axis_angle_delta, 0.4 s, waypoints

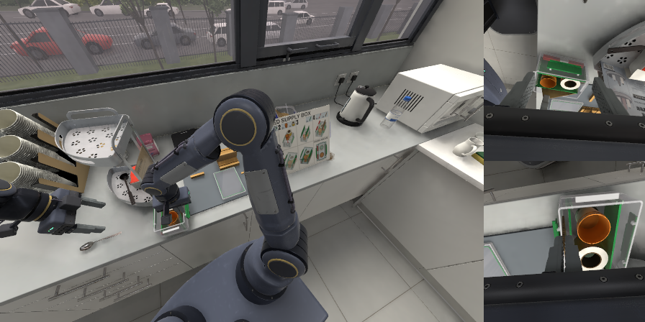R 392 -9 105, 6 -2 -100, 29 96 0, 3. L 464 203 194, -5 -42 -91, 99 -12 0, 80. Base. Head -35 49. Camera 37 -44 696, 54 -38 -75, -58 -81 0

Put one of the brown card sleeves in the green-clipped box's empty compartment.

right position: 0.0 0.0 -0.9; rotation: 0.46 -0.79 -0.41 0.1; gripper: 0.0
left position: 0.0 0.0 0.0
base: 0.0 0.0 0.0
